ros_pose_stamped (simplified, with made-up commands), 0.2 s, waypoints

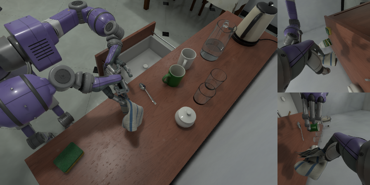R 522 298 1026, 72 18 -67, -6 98 19, 0, tips 15 35 125, 17 51 126, 7 45 63, -10 43 55. L 428 372 985, 95 -1 -31, 0 100 -1, 35, tips 15 -12 124, 15 -81 125, 7 -44 74, -10 -41 66. Camera 728 101 1545, -32 41 -85, 70 71 8
right_pose: {position: {x: 0.5219, y: 0.2982, z: 1.0258}, orientation: {x: 0.008, y: 0.913, z: 0.101, w: 0.395}}
right_gripper: {position: 0.0000}
right_thumb: {thumb_x: 0.0153, thumb_y: 0.0350, thumb_z: 0.1251}
right_index: {index_x: 0.0167, index_y: 0.0515, index_z: 0.1256}
right_middle: {middle_x: 0.0066, middle_y: 0.0451, middle_z: 0.0626}
right_ring: {ring_x: -0.0100, ring_y: 0.0427, ring_z: 0.0553}
left_pose: {position: {x: 0.4281, y: 0.3715, z: 0.9854}, orientation: {x: -0.001, y: 0.810, z: -0.004, w: 0.586}}
left_gripper: {position: 0.0349}
left_thumb: {thumb_x: 0.0151, thumb_y: -0.0124, thumb_z: 0.1242}
left_index: {index_x: 0.0151, index_y: -0.0811, index_z: 0.1250}
left_middle: {middle_x: 0.0065, middle_y: -0.0436, middle_z: 0.0745}
left_ring: {ring_x: -0.0103, ring_y: -0.0406, ring_z: 0.0655}

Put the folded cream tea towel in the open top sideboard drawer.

right_pose: {position: {x: 0.5220, y: 0.2981, z: 1.0259}, orientation: {x: 0.008, y: 0.913, z: 0.101, w: 0.396}}
right_thumb: {thumb_x: 0.0165, thumb_y: 0.0530, thumb_z: 0.1194}
right_index: {index_x: 0.0197, index_y: 0.0343, index_z: 0.1188}
right_middle: {middle_x: 0.0066, middle_y: 0.0449, middle_z: 0.0632}
right_ring: {ring_x: -0.0099, ring_y: 0.0419, ring_z: 0.0559}
left_pose: {position: {x: 0.4284, y: 0.3383, z: 0.9857}, orientation: {x: 0.008, y: 0.769, z: -0.009, w: 0.639}}
left_thumb: {thumb_x: 0.0149, thumb_y: -0.0121, thumb_z: 0.1244}
left_index: {index_x: 0.0152, index_y: -0.0809, index_z: 0.1250}
left_middle: {middle_x: 0.0066, middle_y: -0.0437, middle_z: 0.0740}
left_ring: {ring_x: -0.0103, ring_y: -0.0406, ring_z: 0.0656}
